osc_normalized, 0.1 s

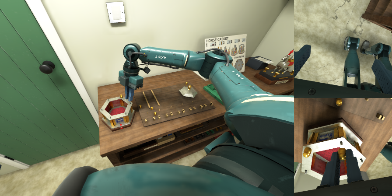R 476 -151 127, -10 24 -97, -94 -34 1, 12. L 304 263 233, 1 1 -100, 0 -100 -1, 110. Base. Head -29 43. Camera 101 -41 484, 63 -36 -69, -49 -87 0

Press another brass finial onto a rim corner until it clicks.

[-0.001, 0.001, -0.013, -0.007, -0.012, 0.002, 0.99, 0.000, 0.000, 0.000, 0.000, 0.000, 0.000, -1.00, 0.000, 0.000, 0.000, 0.000, 0.000]
